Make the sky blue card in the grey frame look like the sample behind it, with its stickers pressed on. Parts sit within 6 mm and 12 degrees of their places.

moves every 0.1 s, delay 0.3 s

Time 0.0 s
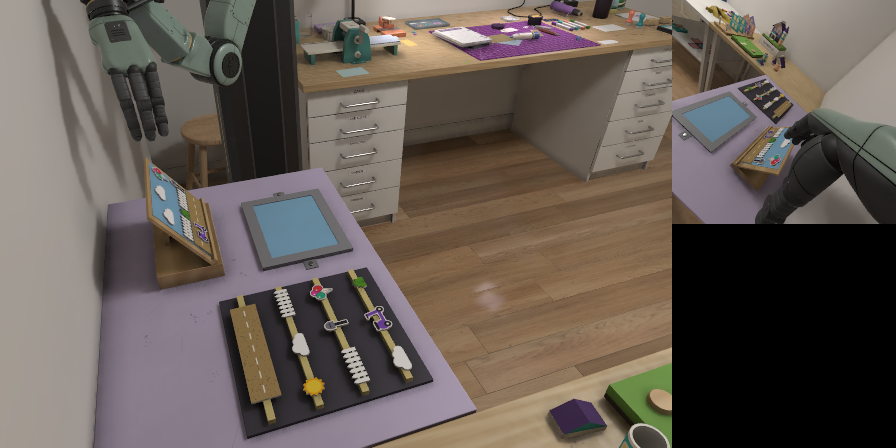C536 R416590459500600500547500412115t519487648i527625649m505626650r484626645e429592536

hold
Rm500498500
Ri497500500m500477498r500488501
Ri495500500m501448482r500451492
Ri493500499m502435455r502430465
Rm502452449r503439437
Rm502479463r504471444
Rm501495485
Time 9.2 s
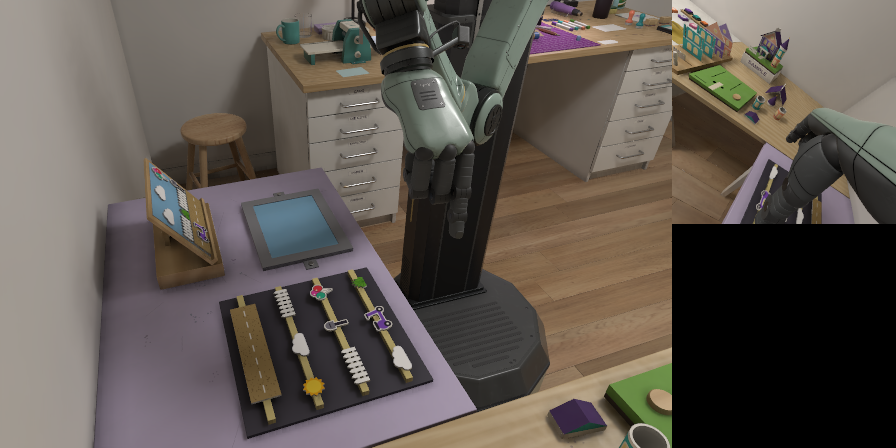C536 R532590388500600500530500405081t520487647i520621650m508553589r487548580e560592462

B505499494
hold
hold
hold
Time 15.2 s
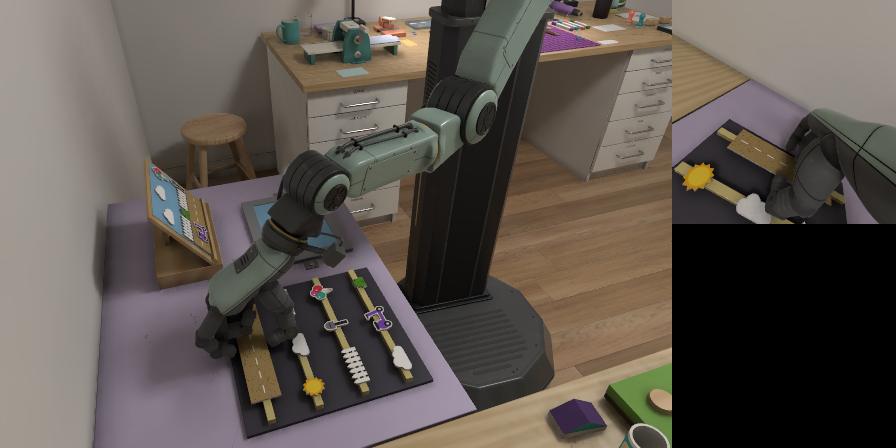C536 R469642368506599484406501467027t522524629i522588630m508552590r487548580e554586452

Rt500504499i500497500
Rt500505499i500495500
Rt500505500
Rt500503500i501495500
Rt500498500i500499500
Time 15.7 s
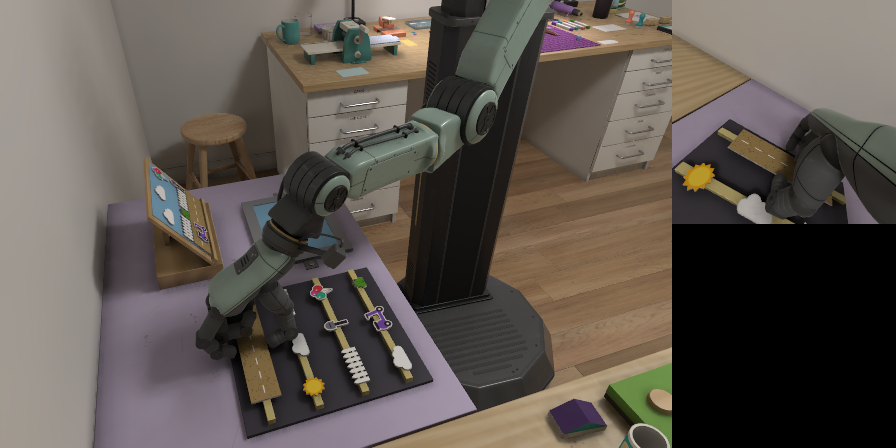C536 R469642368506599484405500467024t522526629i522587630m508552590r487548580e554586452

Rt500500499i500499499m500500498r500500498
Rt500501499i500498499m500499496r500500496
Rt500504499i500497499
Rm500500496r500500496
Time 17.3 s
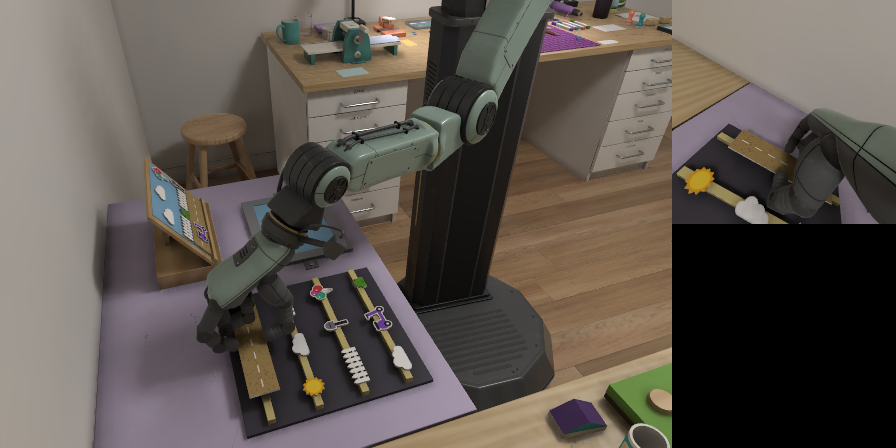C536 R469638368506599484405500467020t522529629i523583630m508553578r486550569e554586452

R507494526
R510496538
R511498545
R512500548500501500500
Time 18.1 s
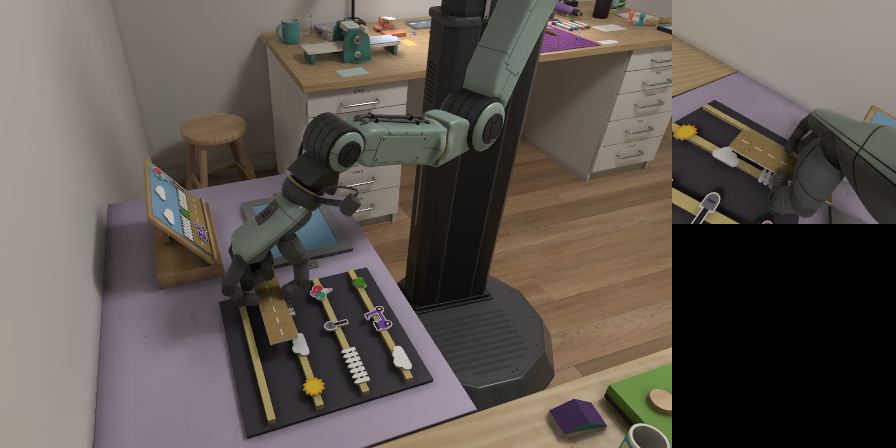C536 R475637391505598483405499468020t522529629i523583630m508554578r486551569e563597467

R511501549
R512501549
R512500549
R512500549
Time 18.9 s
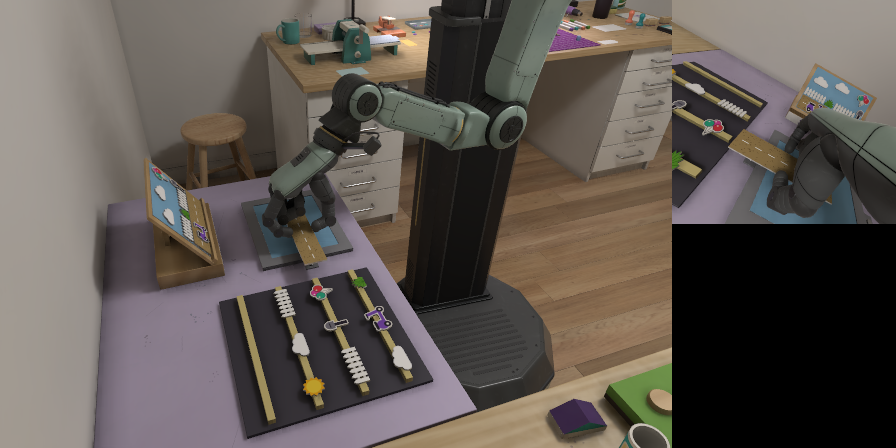C536 R485637433505598483405499468020t522529629i523583630m508554578r486551569e582608490

R504515518
R502510507
R500503502
hold
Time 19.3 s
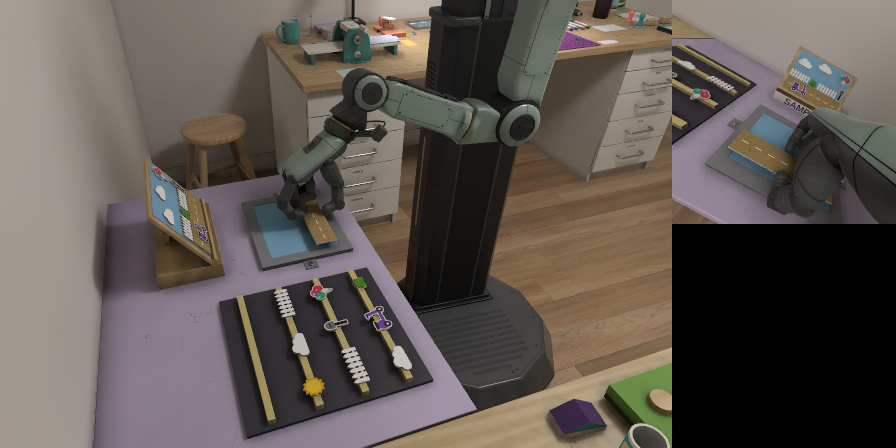C536 R488641450505598483405500468020t522529629i523583630m508554578r486551569e591610496

hold
R499502500
R499504500t500501500
R499503500i500499500
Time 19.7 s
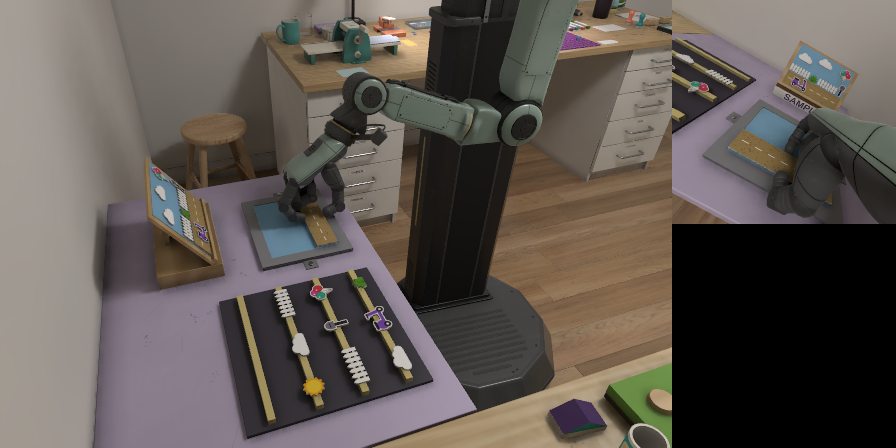C536 R488643451505599484405500468020t522529629i523583630m508554578r486551569e593610496

Rt500499500i500501500
R500501500
Rt500498500i500502500
Rt500498500
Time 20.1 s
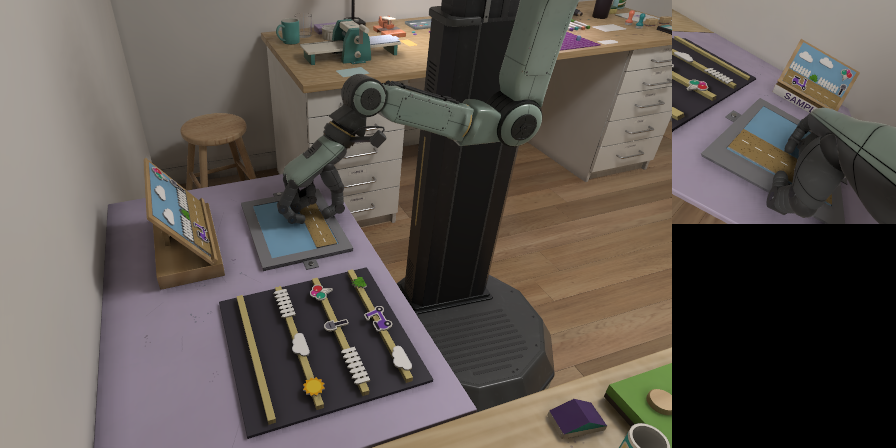C536 R488644451505599484405500468020t522529629i523583630m508554578r486551569e592610496

Rt500496500i500503500
Rt500496501
R500500500t500496501
hold
hold
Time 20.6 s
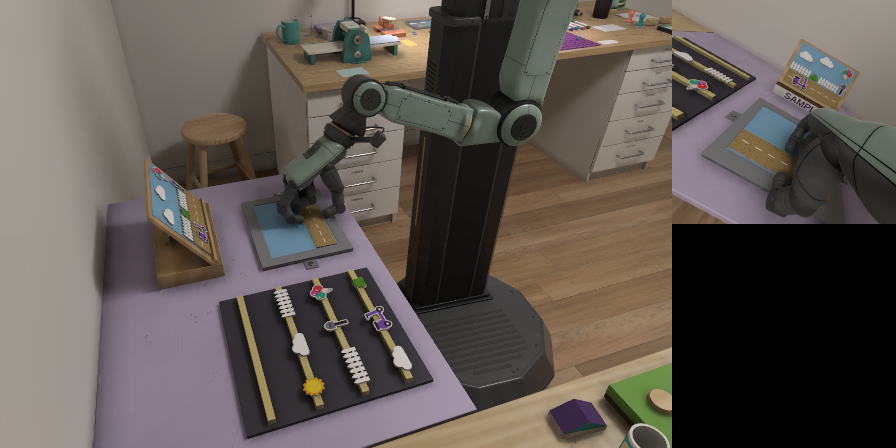C536 R488644451505599484405500468023t522527628i523585630m508554578r486551569e592610496

Rt499498500
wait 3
R500497500t500500501
R499494500500500501500
R493495498503500505500t500502500i499501500m500499503r500499503
R487497495506501510500m500499506r500499506
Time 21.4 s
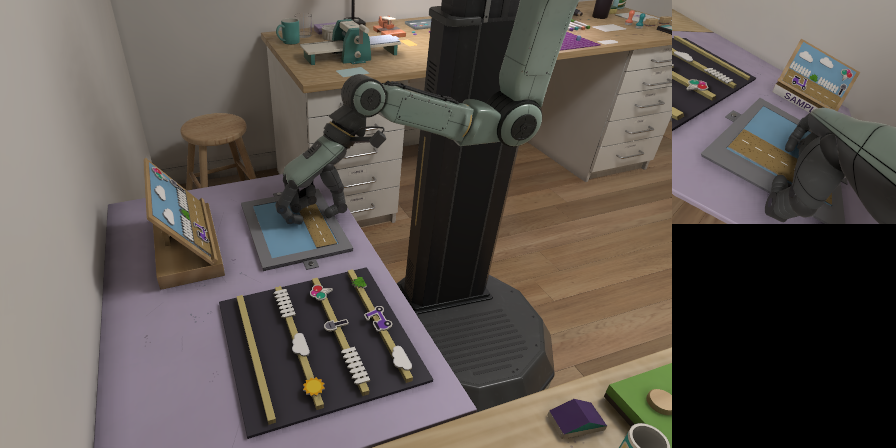C536 R488644451506599484405500468028t522523628i523587630m508554578r486551569e592610496

R484498494508501512500m500500507r501499507
R485498495508501511500m500500507r501499507
R491500497505500507500m500500506
R498502499r500499503
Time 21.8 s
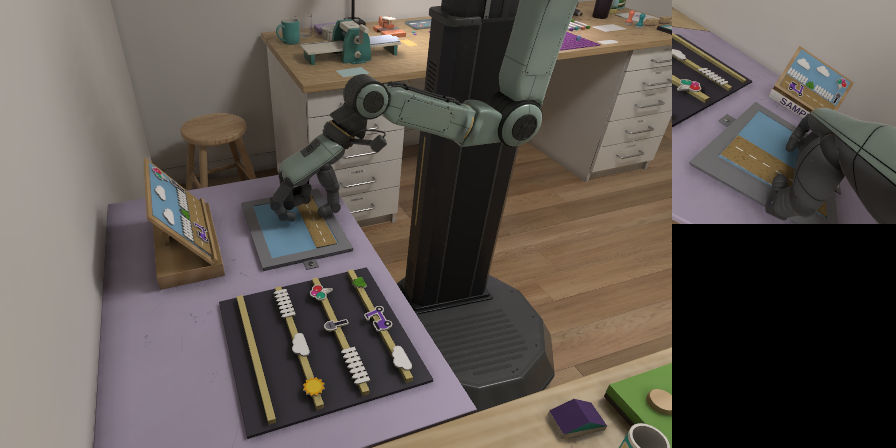C536 R484642450496599490405492469026t522525629i522587630m508553582r486549573e592610496

R500503500500500501500r500500502
hold
R500501500
hold
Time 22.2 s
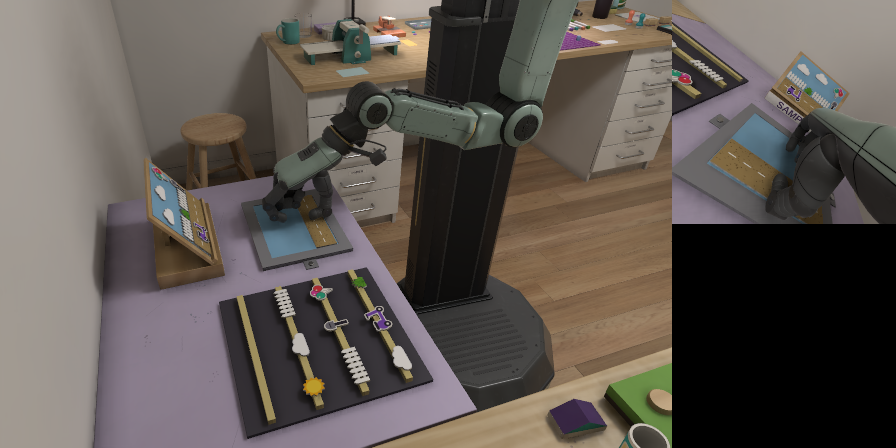C536 R480642449487599496406486468026t522525629i522587630m508553589r487548579e592610496

R501502500
hold
R500503500t501500501
hold
R500504500t501499501
R500506500
R500509500
R500511500
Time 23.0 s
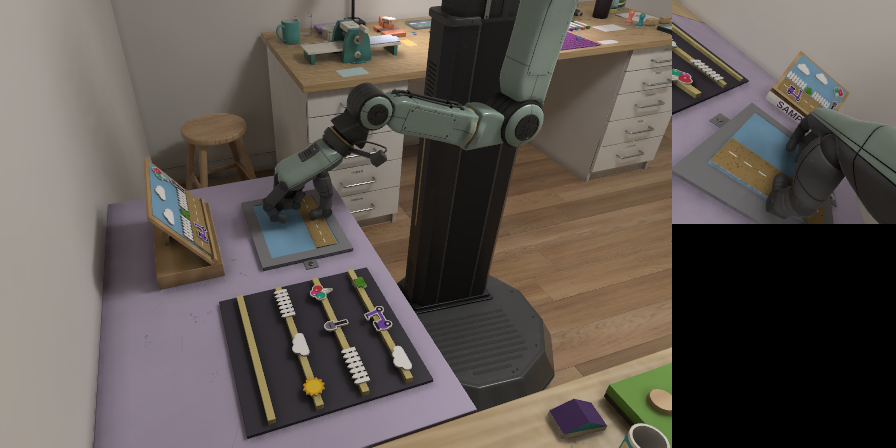C536 R480643449487599496406486468025t522526628i522587630m508553589r487549580e593610496

R500503499t501498503
R500494497
R503493487t501497503
R508497476
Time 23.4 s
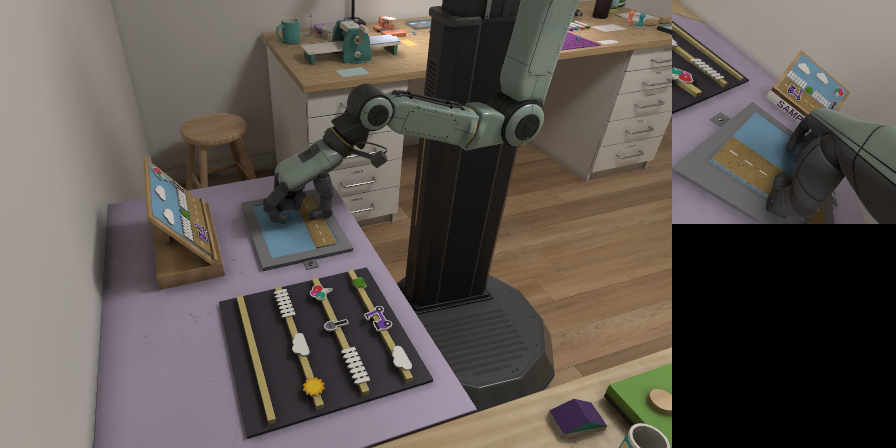C536 R481643449487599496406486468025t522527627i522587630m508553589r487549580e593610496

R510500471t500500499
R509501472t499501499
R505505483
R502510494
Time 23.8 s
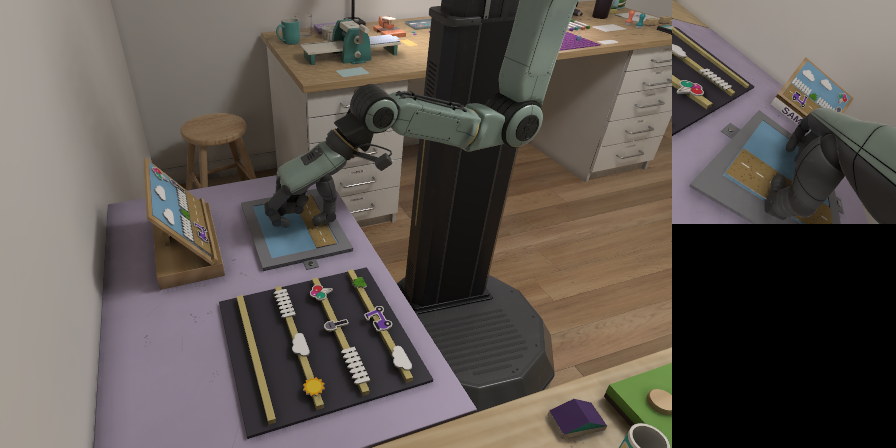C536 R483641442487599496406486468027t523524630i522587630m508553589r487549580e592610495

R501511500
R501511501
R500503501t501498502
R498494503
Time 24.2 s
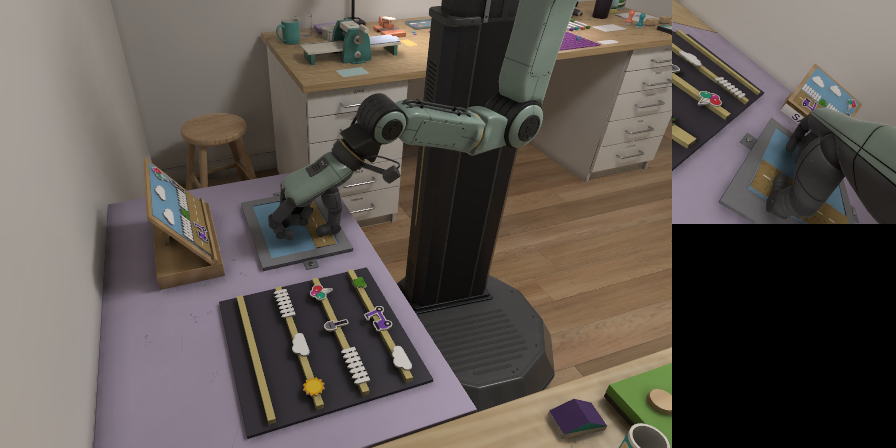C536 R485643436487599496406486468025t521526628i522587630m508553589r487549580e592609494

R493493517t501497502
R490496533
R489499541
R488500541t500500499
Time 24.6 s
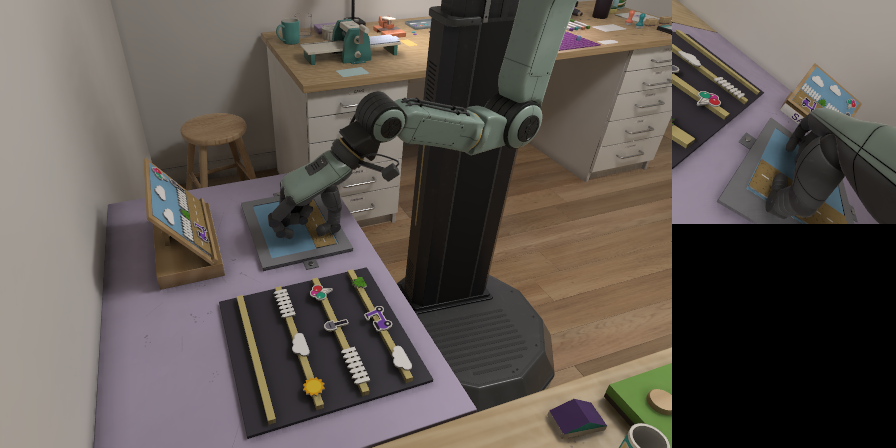C536 R485642436487599496406487468026t522526629i522587630m508553589r487549580e592610494

R486501539
R487502536
R493505523
R498509508
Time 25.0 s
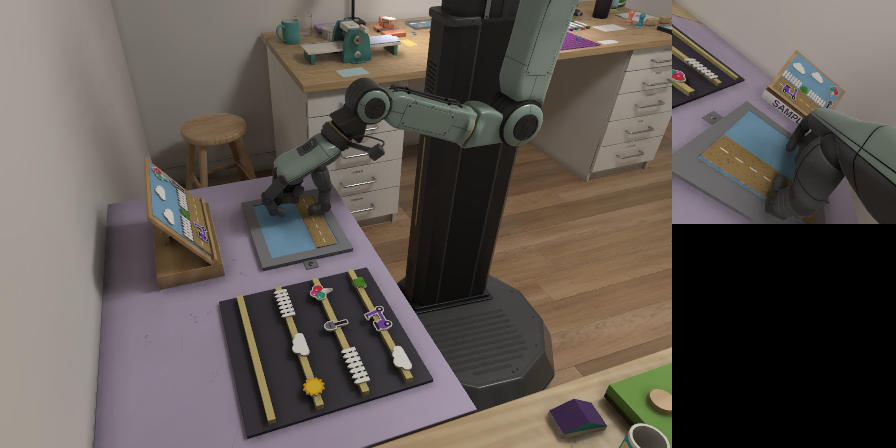C536 R479641454487599495406486468027t522525629i522587630m508553589r487549580e593610496

R500510500
R500512499t499500502
R500512499
hold
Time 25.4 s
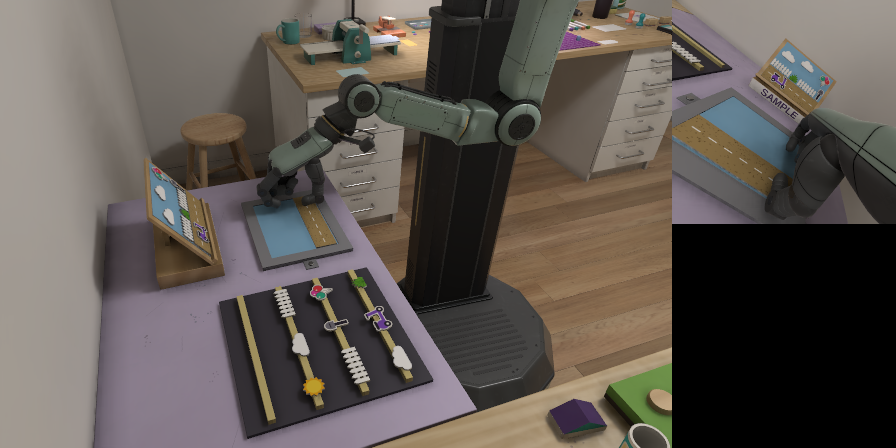C536 R476643462487599495406486468026t523525627i522587630m508553589r487549580e592610497

hold
Rt500498504
R498509499t500497504
R498500499t500497505
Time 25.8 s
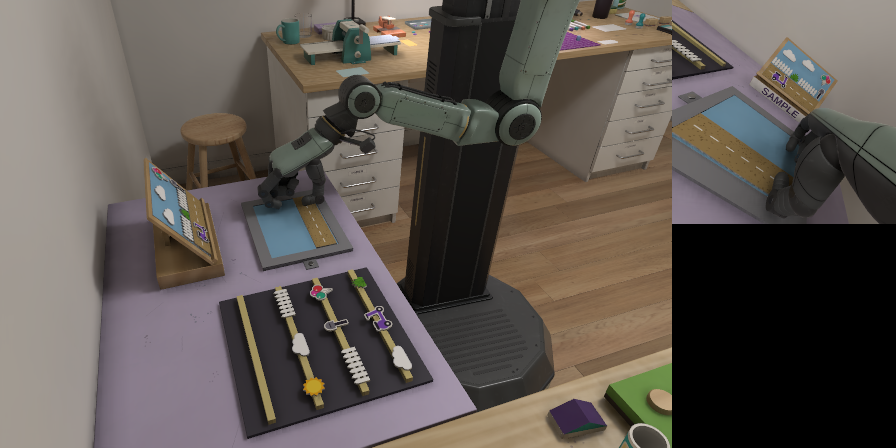C536 R476643462487599496406487468024t522527626i522587630m508553589r487549580e592610497

R499490497t500499504i500498500
R500485487499500500500t500504501i501495500
R501485475498500499500t500506499
R501490461498500498500t500506498i501495500
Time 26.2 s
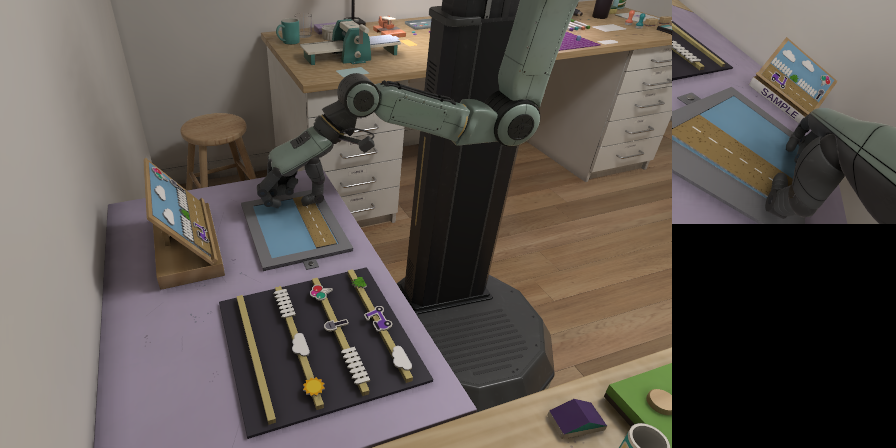C536 R476642462488599496406487468026t522525629i522587630m508553589r487549580e591610497

R500495450497500497500t500503499i500496500
R500499445497500496500
R500500445497500496500t500501500
R501500446497499496500
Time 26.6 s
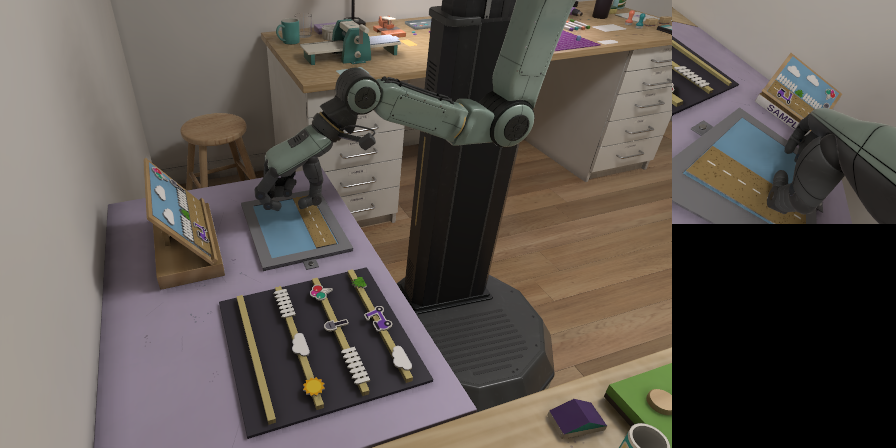C536 R476637449490599494406488469018t522531629i523582630m508553589r487549580e587609494

R501500447497499496500t500500499i500497499m500500499r500500499
R500499446496500496500t500499500i500499500m500500501r499500500
R500500446496500496500t500501500r499500500
R501501445497500496500t500503499i500498499m500500498r500500498
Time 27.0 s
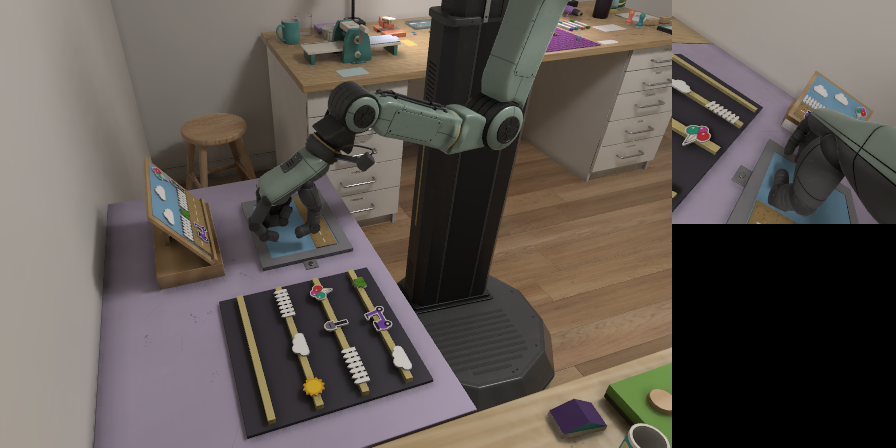C536 R477637425497599490405494469015t522532629i523580630m508553589r487549580e579607487

R501503448497500496500t500501500i500501500m500499500r501500500
R500506461497500498500i500501500m500500501
R500510476498500499500t500500501m500500502
R500510489
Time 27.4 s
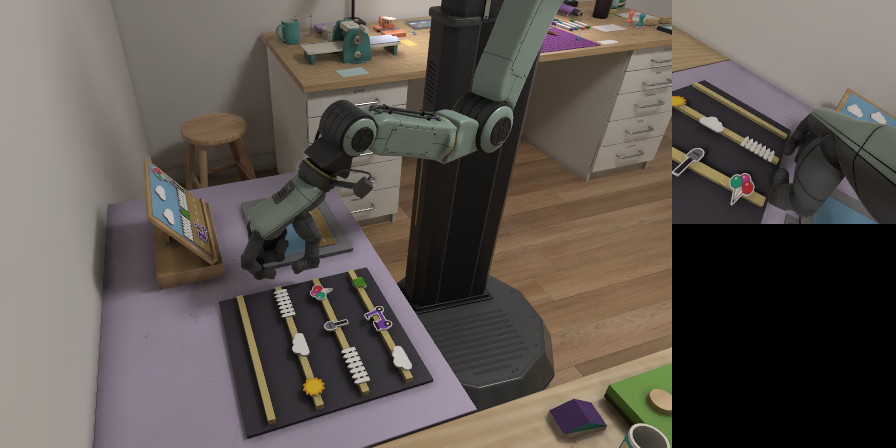C536 R478638400503599486405499469013t522534628i523578630m508553588r486549579e570603476

R500508498
R500504501499500500500
hold
hold
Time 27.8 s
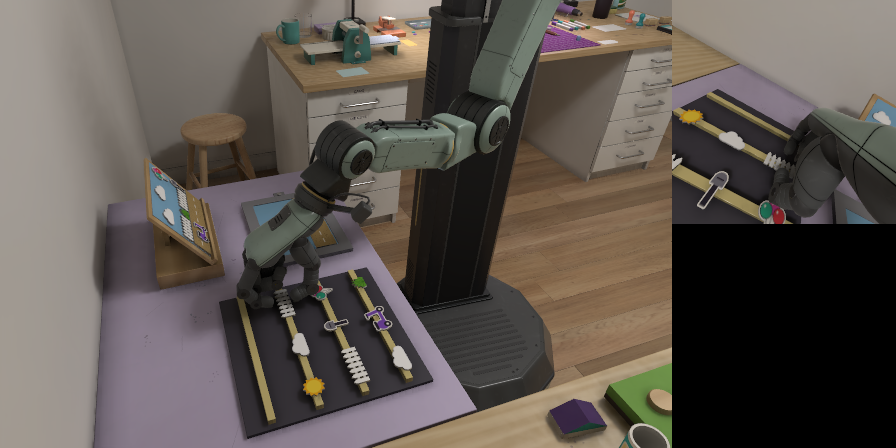C536 R478641391505599484405500469013t522534629i523579630m508552590r487549579e567600469

Rt500502500i500499500
Rt500505500i500496501
hold
Ri501495500
Rt500497500i501494500
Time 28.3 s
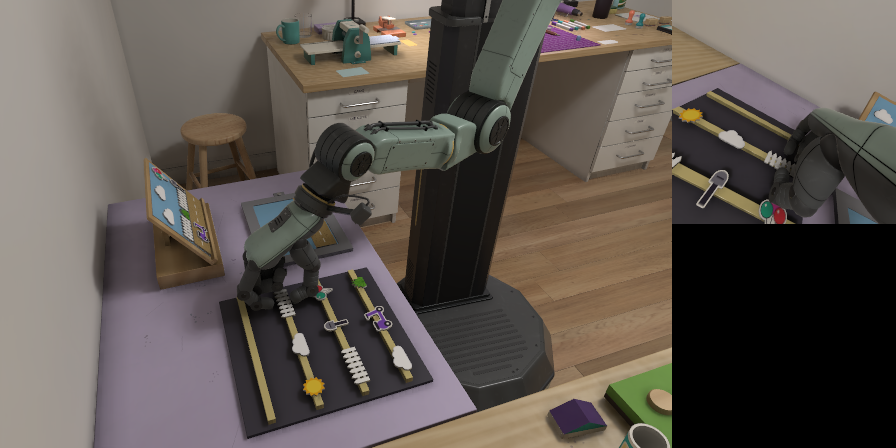C536 R478642391505598483405500469012t522535629i523579630m508552590r487549579e567600470

Rt500499499i500498499m500500499
Rt500502498i500497498m500500496r499500497
Rt500505498i500497498
R501500500m500500496r500500496
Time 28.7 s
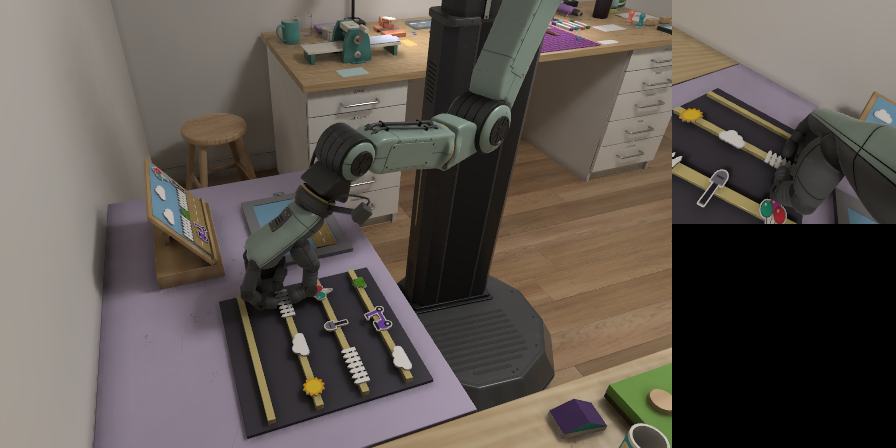C536 R478642391505598483405500469008t522536629i524573631m508552590r487549579e567600470

Rm500500496r500500497
Rm500500496r500500497
Rm500500496r500500497
Rm500500496r500501497
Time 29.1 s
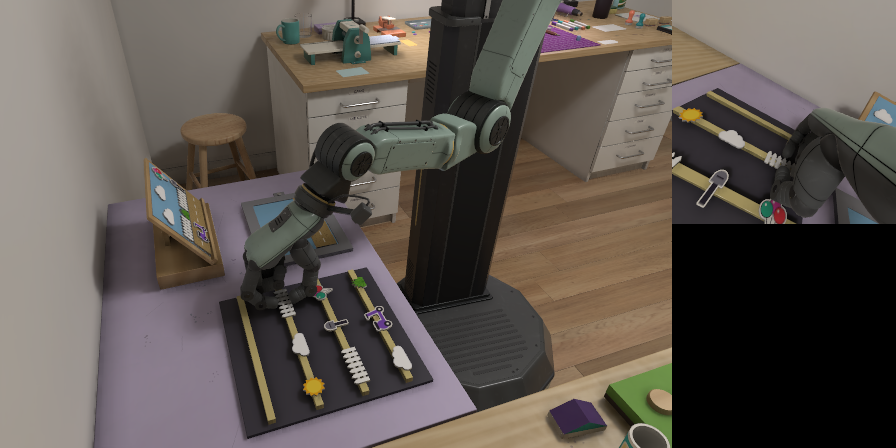C536 R478642391505598483405500469007t522537629i524573630m508553585r486549576e567600470

R500498500
R500495500m500501497r500501497
R500491500
R500490500
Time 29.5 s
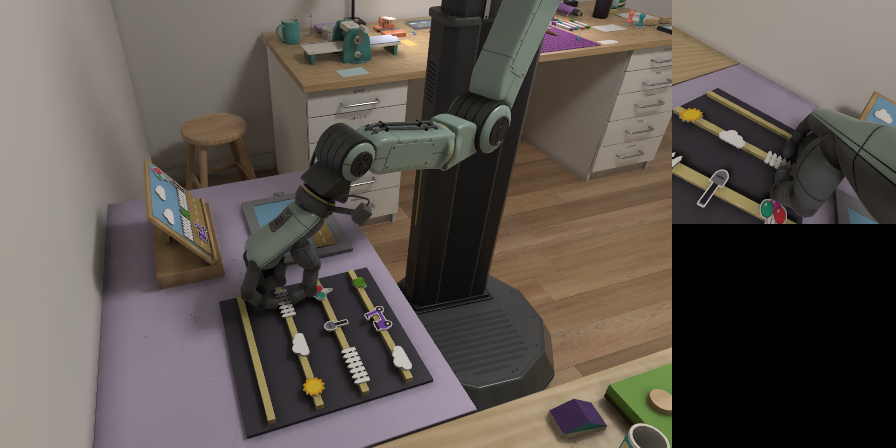C536 R478642391505598484405500469007t522537629i524573630m508553580r486549572e567600470

R500493500
hold
hold
hold
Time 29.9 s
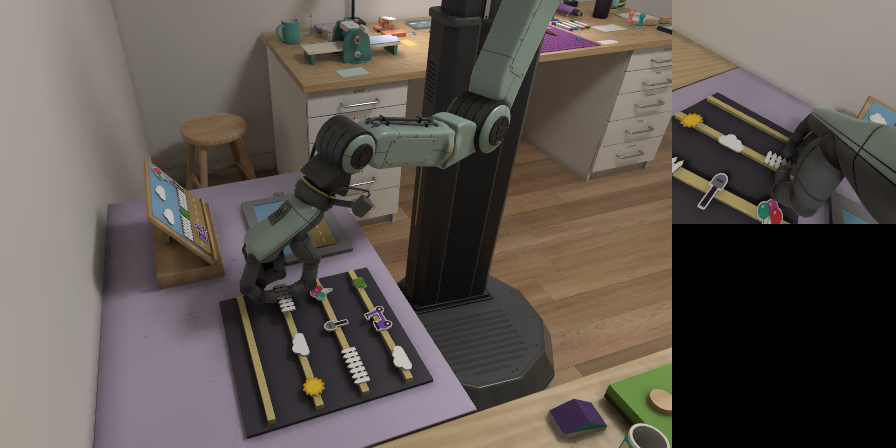C536 R478639391505598483405500469007t522537629i524573630m508554578r486550570e567600470

R502497513500500499500
R504495527
R506496540500500498500
R508498548501501497500
R508500552501501497500
